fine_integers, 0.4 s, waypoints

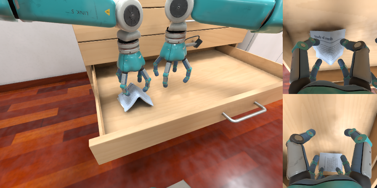R 496 -266 366, 0 -6 -100, -67 74 -4, 92, tips 0 -53 123, 53 0 123, 0 53 123, -53 0 123. L 503 -127 351, -1 -7 -100, 68 -73 5, 68, tips 0 41 123, 40 0 123, 0 -40 123, -41 0 123. Camera 164 -29 607, 72 -27 -64, -34 -94 0
49583,-26610,36555,11179,-29118,836,9215,0,-5255,12325,5269,0,12338,0,5300,12343,-5271,0,12336,50343,-12661,35119,28685,11227,-473,6824,0,4122,12336,4049,0,12307,0,-4042,12287,-4084,0,12308

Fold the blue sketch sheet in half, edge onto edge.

49584,-26606,36556,11181,-29118,836,9260,0,-5261,12322,5304,0,12336,0,5336,12341,-5310,0,12339,50433,-12662,32493,28651,11327,-473,6976,0,4208,12336,4147,0,12308,0,-4140,12287,-4196,0,12308
